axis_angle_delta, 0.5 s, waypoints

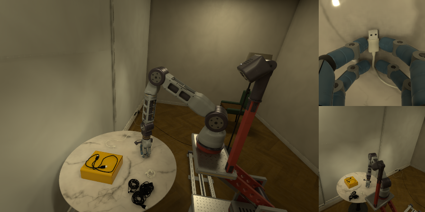R 652 -95 15, 0 3 -100, 56 -82 -3, 13, tips 18 -12 147, 18 18 147, -18 13 146, -18 -10 147. Base. Camera 499 826 835, 8 -92 -39, -99 -13 9

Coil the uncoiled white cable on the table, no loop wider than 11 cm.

position: -0.1 0.1 -0.4; rotation: 0.58 0.80 0.14 0.6; gripper: 1.4; thumb: 0.0 0.0 -0.1; index: 0.0 -0.1 0.0; middle: 0.0 -0.7 0.0; ring: 0.0 0.6 0.0
base: 0.0 0.0 0.0
